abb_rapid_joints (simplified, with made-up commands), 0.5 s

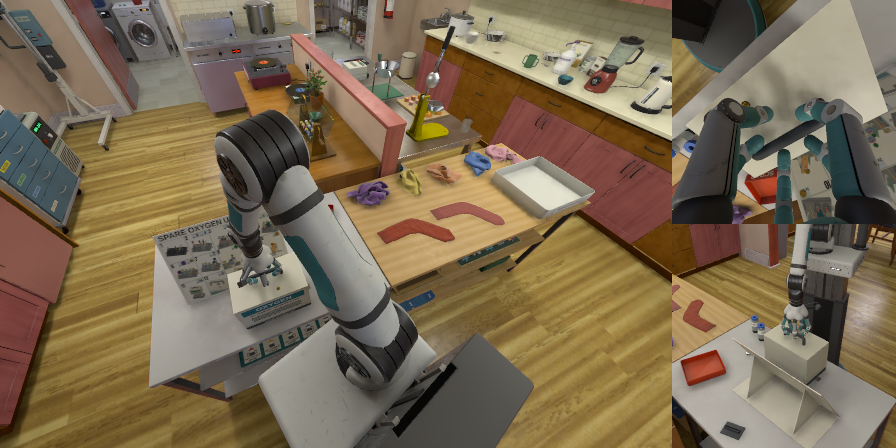R joints -10 34 120 0 26 25, 500 74 217, 0 0 -100, 96 -26 0, 52, tips 0 -34 146, 34 -11 146, 20 28 146, -20 27 146, -32 -11 146. Torso joints 896. Base. Camera 4 140 1018, 50 -40 -77, -62 -79 0
MoveAbsJ [-9.5,33.8,119.8,-0.5,26.3,25.2], v10, fine, tool0;
g_MoveTo 52.2;
Set_thumb [0.0,-34.0,146.2];
Set_index [33.5,-11.1,146.1];
Set_middle [20.3,28.1,146.3];
Set_ring [-19.9,27.3,146.3];
Set_little [-32.5,-10.6,146.1];
Set_torso [896.4];
Set_base [0.0,0.0,0.0];

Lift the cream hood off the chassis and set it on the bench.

MoveAbsJ [-9.5,34.7,119.6,-0.4,25.5,25.0], v20, fine, tool0;
g_MoveTo 36.8;
Set_thumb [0.0,-25.8,146.2];
Set_index [27.2,-9.3,146.1];
Set_middle [15.4,21.9,146.3];
Set_ring [-15.0,20.6,146.3];
Set_little [-24.7,-8.1,146.2];
